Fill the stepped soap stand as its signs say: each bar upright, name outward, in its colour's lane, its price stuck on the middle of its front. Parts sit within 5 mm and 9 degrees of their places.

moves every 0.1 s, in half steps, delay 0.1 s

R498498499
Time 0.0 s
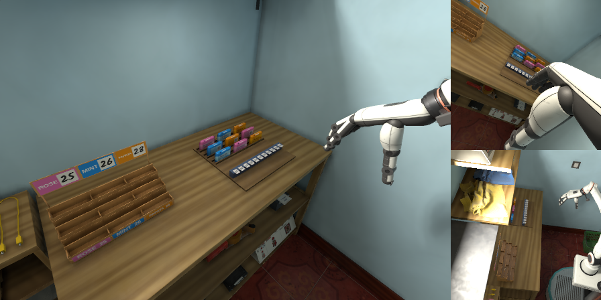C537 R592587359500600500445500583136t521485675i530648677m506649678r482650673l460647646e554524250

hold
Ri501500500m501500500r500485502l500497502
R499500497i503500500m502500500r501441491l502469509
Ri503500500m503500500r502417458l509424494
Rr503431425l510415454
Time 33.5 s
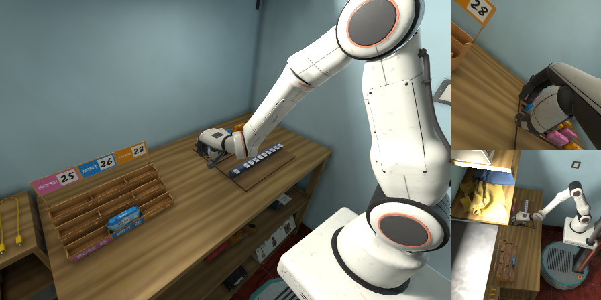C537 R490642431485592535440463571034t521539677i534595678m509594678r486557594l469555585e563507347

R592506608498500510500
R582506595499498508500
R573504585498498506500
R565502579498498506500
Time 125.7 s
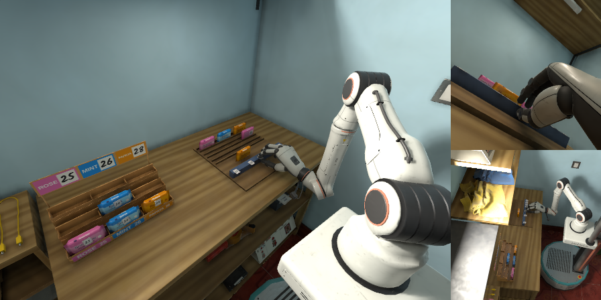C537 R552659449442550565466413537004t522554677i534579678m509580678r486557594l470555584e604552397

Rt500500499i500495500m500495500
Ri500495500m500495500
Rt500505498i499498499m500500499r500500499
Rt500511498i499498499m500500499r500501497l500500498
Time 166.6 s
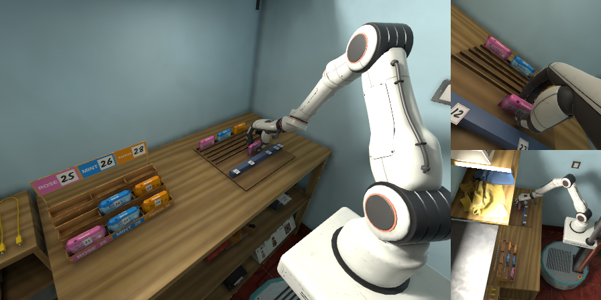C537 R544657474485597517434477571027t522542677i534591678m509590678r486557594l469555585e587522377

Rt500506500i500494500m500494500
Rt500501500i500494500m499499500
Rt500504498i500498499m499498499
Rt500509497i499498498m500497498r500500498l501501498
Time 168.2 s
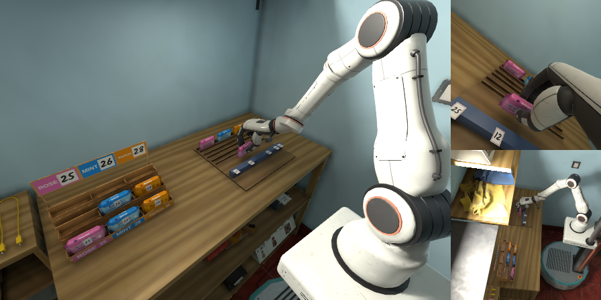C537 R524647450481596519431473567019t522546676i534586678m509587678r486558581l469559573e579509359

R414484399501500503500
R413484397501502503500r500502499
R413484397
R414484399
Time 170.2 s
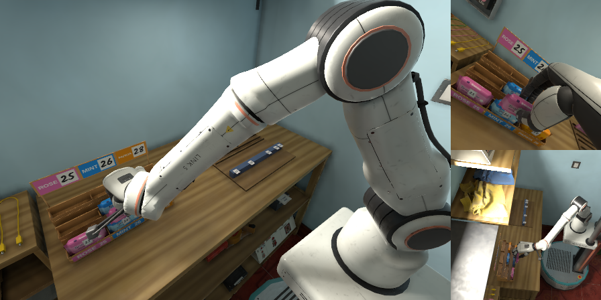C537 R421636349481596523434471569019t521546676i533586678m509587678r486561580l469560572e535517314

R400492454
R407494485
R417496511500502504500
R440496525
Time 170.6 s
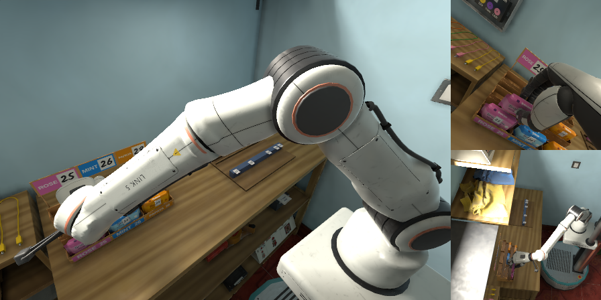C537 R399636341481595523434470569019t521546676i533586678m509587678r486561580l469560572e524530311

R462496523
R483494515
hold
hold
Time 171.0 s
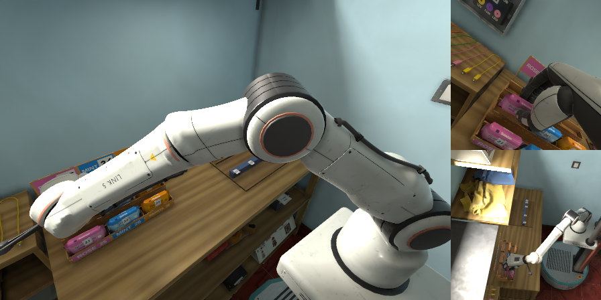C537 R391636344480595523435470570019t521546676i533586678m509587678r486561580l469560572e521534312

hold
R503498503
hold
R505498504
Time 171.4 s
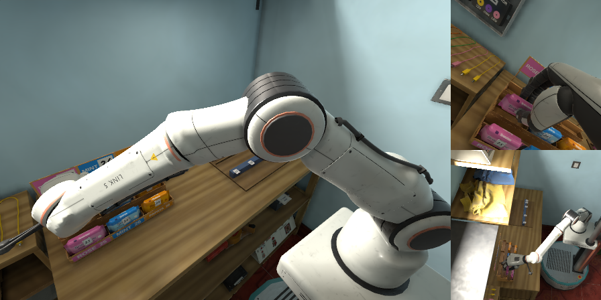C537 R391636345480595523435469570019t521546676i533586678m509587678r486561580l469560572e521534313

R505496504
hold
hold
hold
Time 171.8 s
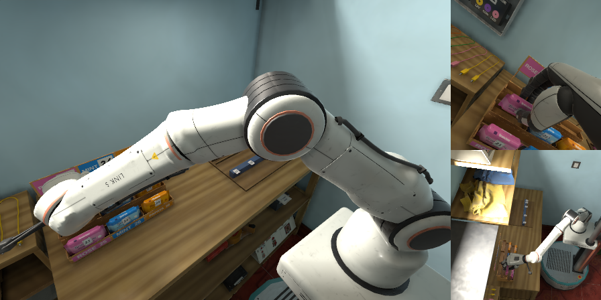C537 R392636346479595523435469570019t521546676i533586678m509587678r486561580l469560572e521534313

R502516501500504500500t501510498i499494498m500495498
R498536504499506502500t501507498i499496498m500496498
R497544503t500503500i500499500m500499500
R498532504502502501500t500500499i500501500m500501500
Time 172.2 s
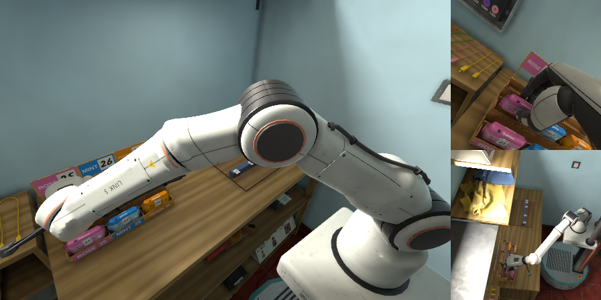C537 R391643346480595524438469572020t521545677i533586678m509587678r486561580l469560572e518538313

R502514501t500499499i500502500m500502500
R503502499t500499499i500502500m500502500
Rt500498500i500503500m500503500
Rt500497500i500504500m500504500
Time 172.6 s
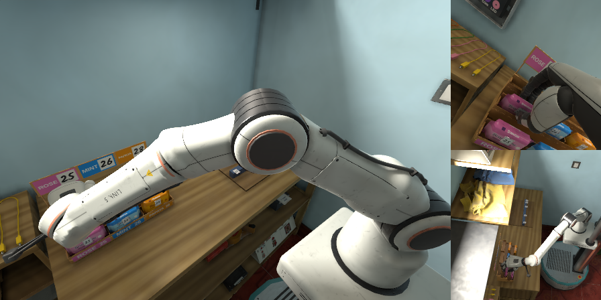C537 R391645346480595524438468572025t521543676i533589678m509590678r486561580l469560572e517540312

Ri500504500m500503500r500499501l500499501
Rt500499500
hold
hold
R503498497
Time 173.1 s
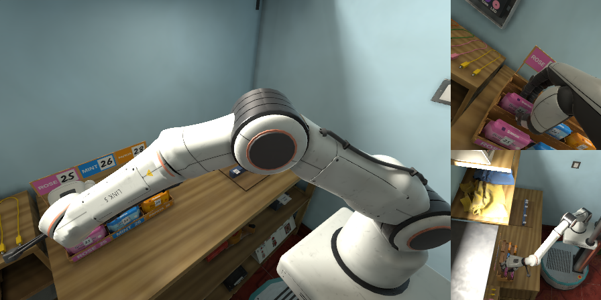C537 R391645346480595524438469572029t521542676i534592678m509592678r486560581l469559573e517540312

R503496497
R503496497
hold
hold
hold
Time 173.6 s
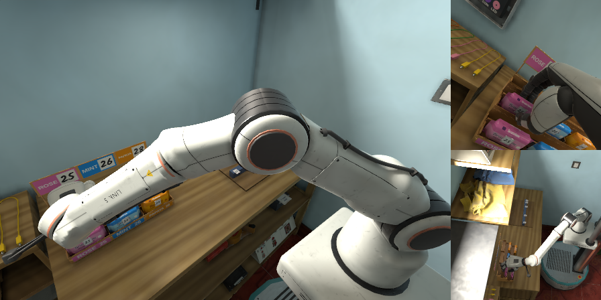C537 R391645346480595524438468572029t521542676i534592678m509592678r486560581l469559573e517540312

R505480498505496504500
R507458494508494506500t500497500i500503500m500502500r500499502l501500502
R508438490500496500500i500502500l501498505
R509432493492500492500r500498508l501499504
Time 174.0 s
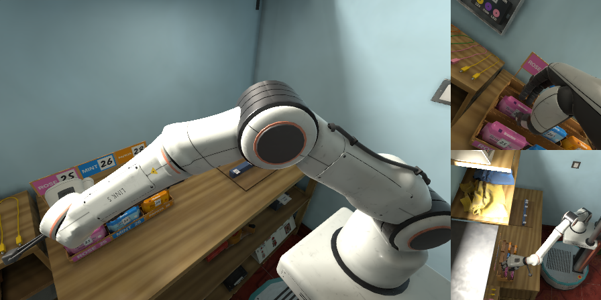C537 R392635345478594525436467569034t521539676i534594678m509594678r486559583l469557577e520535312

R508444497488500488500r500500506l501497505
R508464501488500488500r500499504l501497504
R522480516492500494500r500500503l501498504
R542488535r500500503
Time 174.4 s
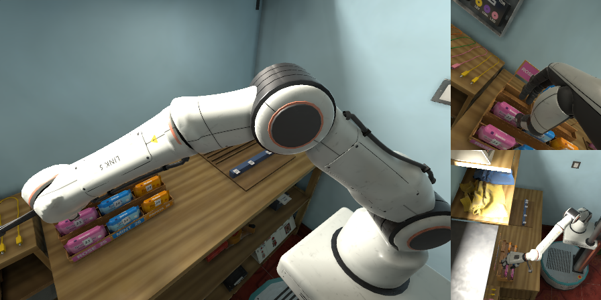C537 R394629345484597519434476571034t521539676i534594678m509594678r486558589l470554581e524530314

R568492561503500503500r500500503l501500502
R585496581505500504500r500500503l500501502
R593500589505500504500r500499502
R593500593505500504500r500499502l500501501
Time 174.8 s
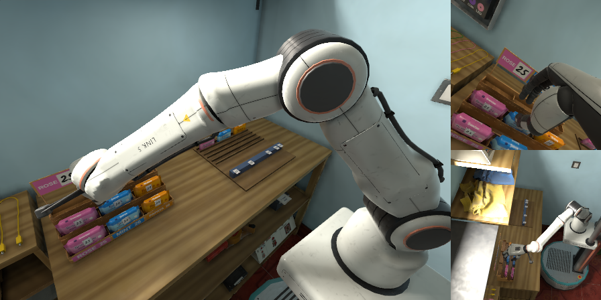C537 R410628361481596521435471570034t521539676i534594678m509594678r486558593l470555584e534518320

R592502597505500504500
R588504600505502504500
R587506603506502502500
R585508603508500501500
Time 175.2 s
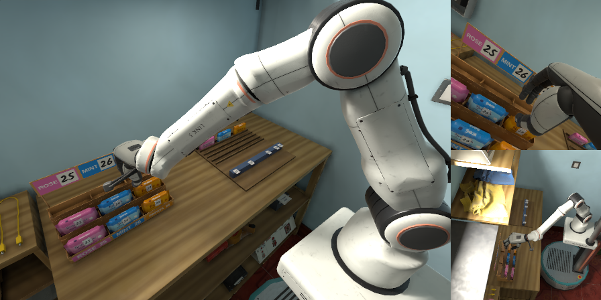C537 R429629383478594525436467570034t521539676i534594678m509594678r486557594l470555584e545511328

R581508603507500503500
R578510604507500503500
R576514608507500505500
R573514611
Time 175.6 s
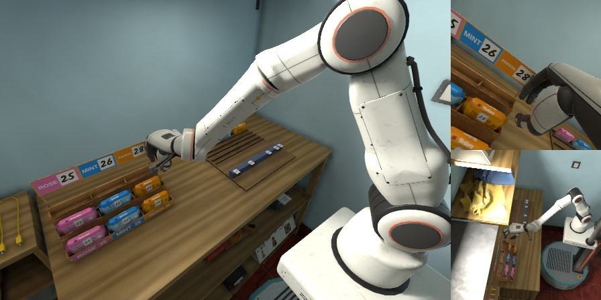C537 R446632407475592529437462567034t521539676i534594678m509594678r486557594l470555584e551510337

R571516610503502503500
R569516611504502506500
R568518613504502506500
R563518613507502505500
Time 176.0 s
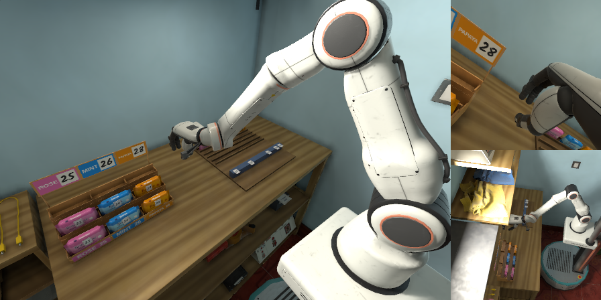C537 R462636435472591531439458567034t521539676i534594678m509594678r486557594l470555584e554512349

R563520615507500503500
R560522612507500505500
R558522615507500505500
R554522614507500505500
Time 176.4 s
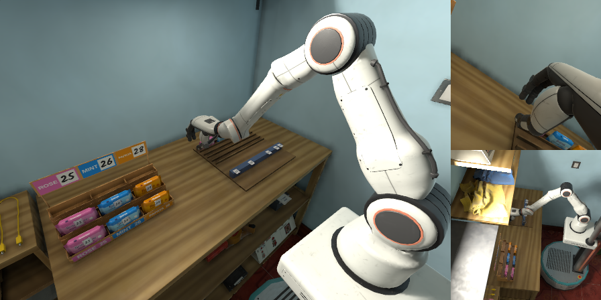C537 R473641457469589534440454565034t521539676i534594678m509594678r486557594l470555584e557520363

R549522607505502504500
R540520590505502504500
R529512566
R518506544
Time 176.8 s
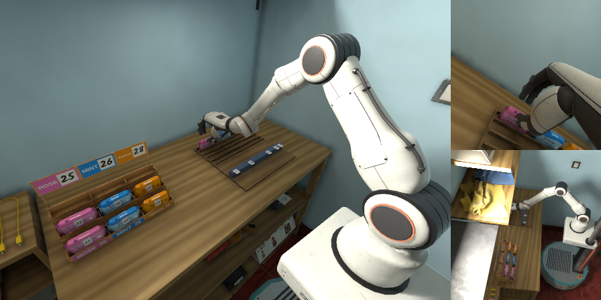C537 R482646477467587536441452565034t521539676i534594678m509594678r486557594l470555584e560529375

R509500521504500502500
R502500505
hold
hold
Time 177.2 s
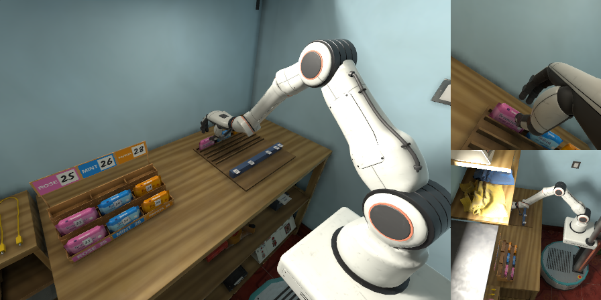C537 R482646480467587537441450564034t521539676i534594678m509594678r486557594l470555584e561530377

hold
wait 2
R499496497
hold
R501498498
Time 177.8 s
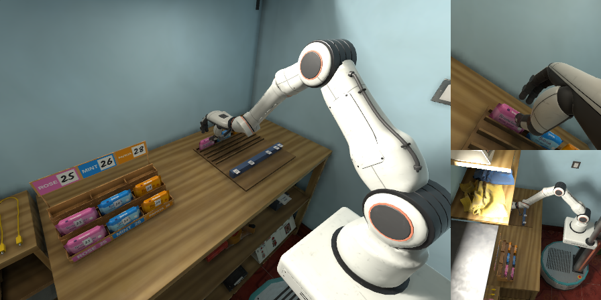C537 R482646480467587537441450564034t521539676i534594678m509594678r486557594l470555584e560530377

hold
hold
R499506502498498499500
R497516503495496496500
R498530504492496492500
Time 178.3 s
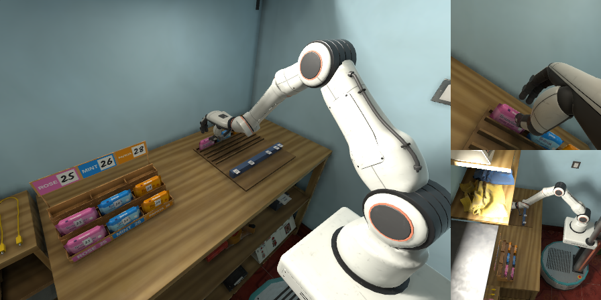C537 R482647480467587536440451564034t521539676i534594678m509594678r486557594l470555584e560532378

R498536504492496492500t500502501i500497500m500497500
R499536502495498496500t500504501i500495500m500494500
R500528500497500497500t500504500i500495500
R501514498t500506500i500495500m500494500
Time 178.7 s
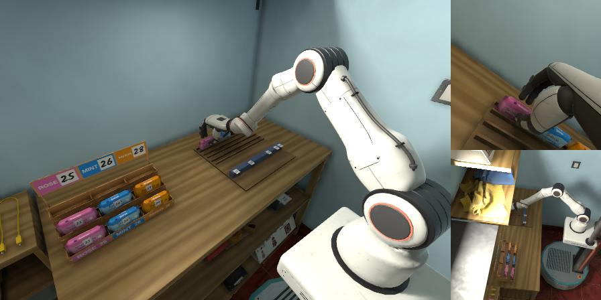C537 R481656480471591530436458565026t521542677i534590678m509589678r486557594l470555584e559536380

Rt500506500i500495500m500494500
Rt500500499i500494500m500494500
Rt500503498i500498499m500498498r500500499
Rt501508498i499498499m499498498r500501497l500501497
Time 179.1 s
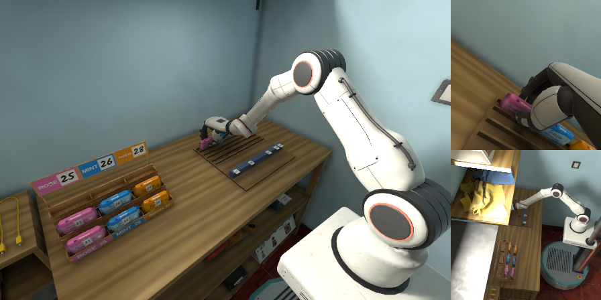C537 R481656480471591530436458565022t521542677i534586679m509585679r486557594l470555584e559536380

Rt501513497i499498498m499498498r500500496l501501496
R501494498t501511498r500500496
R504482495i500496499m500496499r500500496l501501496
R508470492r500500496
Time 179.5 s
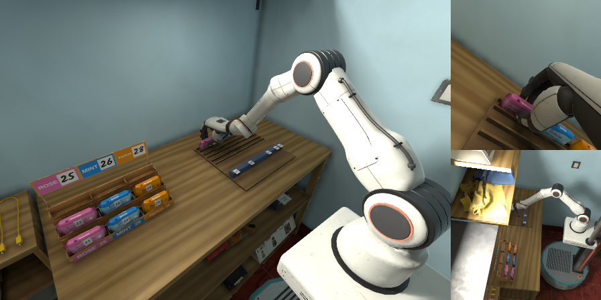C537 R481656480471591530436458565020t521545676i533587678m509586678r486557590l470556580e559535380

R518474482r499500496l500501497
R532486466496500498500m500495498r499501496l500501497
R550494443493502495500
R564496425492502494500i499496499r500501496l500501497
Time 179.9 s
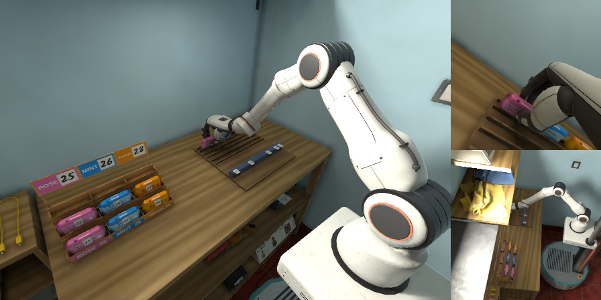C537 R486652475472591529436460566019t521545677i534586678m509585678r486558584l469558576e562528375

R572498411490502492500
R575500408489502491500r500501497l500501497
R573500413490502492500
R565502423492502492500r500502498
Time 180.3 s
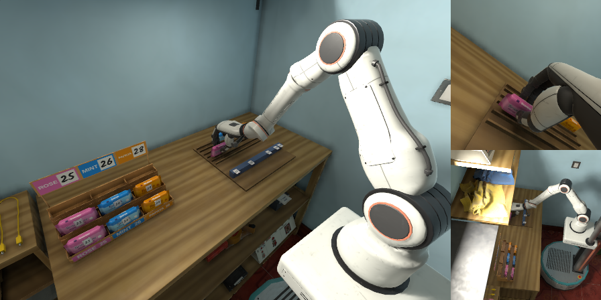C537 R502652456477594524436467569019t521545677i534586678m509585678r486558581l469559573e569516366

R549504440492500492500
R536508456492500492500t501507498i500497499m500497499
R518516477493500495500t500503500i500499500m500499500r500499500
R508524492493500495500t500499500i500501500m500501500r500499501
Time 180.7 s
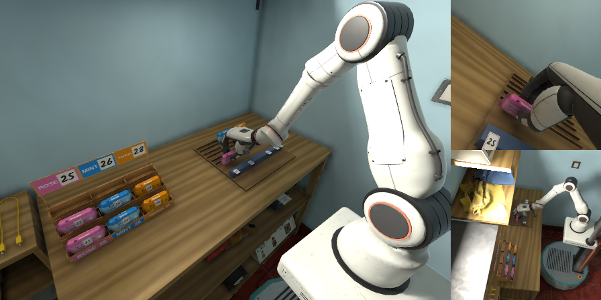C537 R512654444482596521435472571019t521545677i534586678m509585678r486560579l469560572e572513362

R503518499t500499500i500502500m500501500
R500504500t500498500i500502500m500502500
Rt500497500i500503500m500503500
Rt500496500i500505500m500506500r500499502l500499502
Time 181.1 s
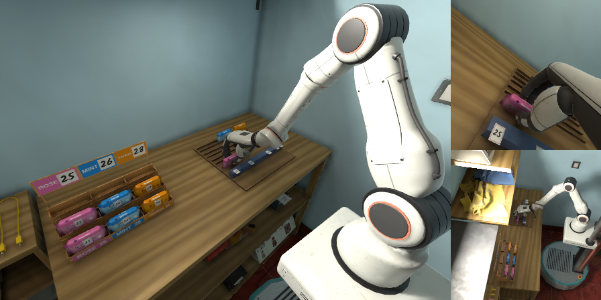C537 R512657444483597519435475572023t521543677i534588678m509587678r486559580l469559572e571514364

Rr500499503
Rr500499508l501497507
Rl501499504
R503500497l501498507
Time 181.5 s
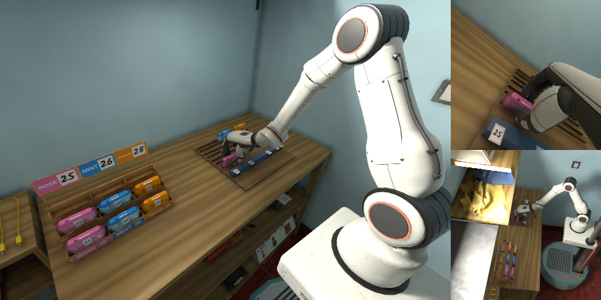C537 R512657444483597519435475572032t521540677i534593678m509593678r486557587l469557578e571514364

Rr500500503l501499506
Rr500500503
Rr499500503
Rr499500503l500500501
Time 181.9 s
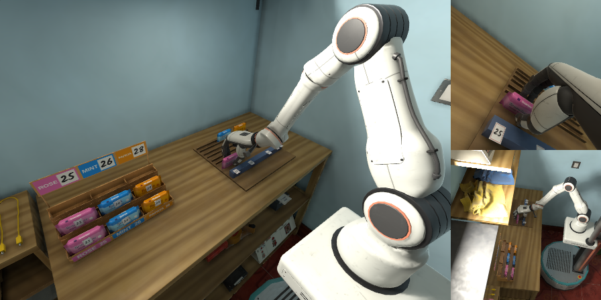C537 R512657444483597519435475572032t521540677i534593678m509593678r486557591l470556584e571514364

R501496498
R500482500503500503500
R499464502510500508500t500503500i500498500m500498500r500500501
R509456495517500516500t500506500i500495500m500495500
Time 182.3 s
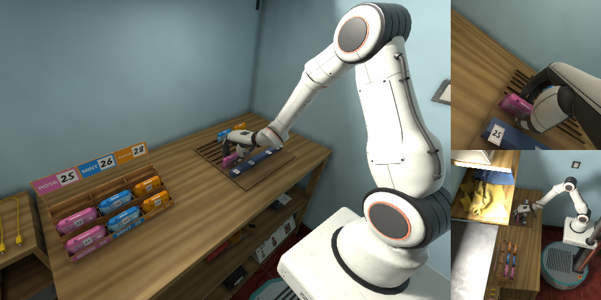C537 R512653444481596522436471571031t521540677i534592678m509592678r486557593l470556584e572512362

R518462482521500522500i500495500m500495500
R529478467525500523500t500505500i500495500m500494500
R531492457527500524500t500502500i500498500m500499500
R526504448525502523500t501504499i500498499m500498499r500500499l501500499
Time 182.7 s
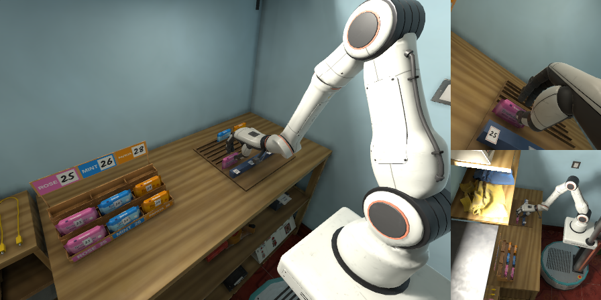C537 R516647439466586538442449563018t521547677i534587678m509586678r486557594l470556584e575512363

R519510445523502523500t500501500i500499500m500498500r501500500l501500500
R509514447520500519500t500502500m500498500
R504518450517498516500t500504499i499498500m499498499r500500498l500500499
R499516461512498512500t500501500i500499500m500499500r499500500l500500501
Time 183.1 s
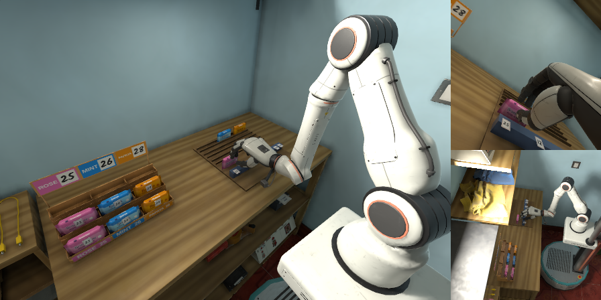C537 R518649429455573551451432554014t521550676i534585678m509584678r486557593l470556584e571521373

R498512473508498508500t500501500i500499500m500499500l500500501
R498508484505498504500t500504499i500498499m500498499r500500499l500500498
Rt500499500i500499500m500500501r500500501l501500500
Rm500501500r500500501
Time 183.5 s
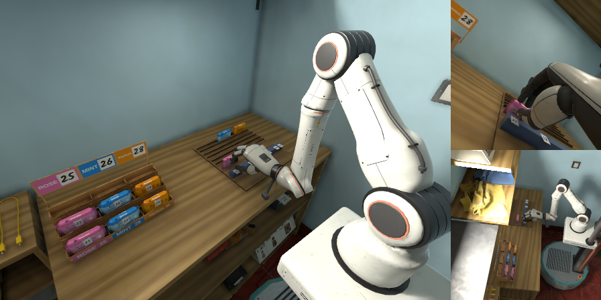C537 R518650425452569554453428551011t522551676i534584678m509583678r486557593l470556584e568526377

Rm500501501l500500501
R503498499
R508498492501500503500
R515500485504500506500
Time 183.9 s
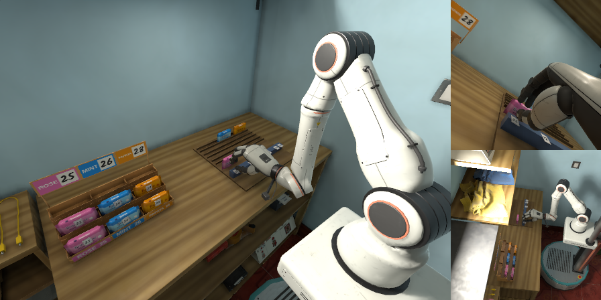C537 R519650424451568554454427550013t521549676i534584678m509584678r486557594l469556584e569526377

R523508477510500508500
R528516470514500512500
R524522473517500516500
R516526483517500516500
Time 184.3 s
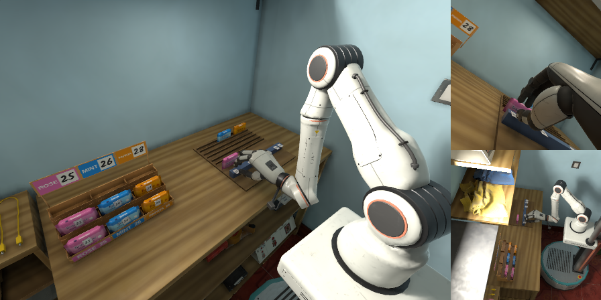C537 R523652420447559560460420544013t521549676i534584678m509584678r486557594l469556584e569539387

R508528490514500514500
R503528493511500511500
R498522499
R494518504504498502500
